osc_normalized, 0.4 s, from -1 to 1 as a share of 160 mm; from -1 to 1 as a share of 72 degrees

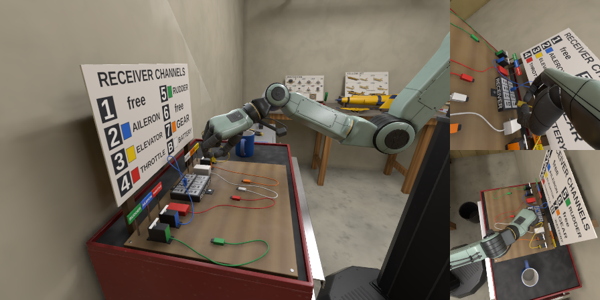R 721 -284 85, 41 -33 -85, 90 32 31, 0, tips 23 43 129, 24 68 131, 8 54 76, -14 52 67. Camera 888 269 345, -33 -86 -38, -93 37 -2

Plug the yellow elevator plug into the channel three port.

[0.199, 0.062, -0.002, -0.262, -0.084, 0.236, 0.99, 0.000, 0.000, 0.000, 0.000, 0.000, 0.000, 0.000, 0.000, 0.000, 0.000, 0.000, 0.000]
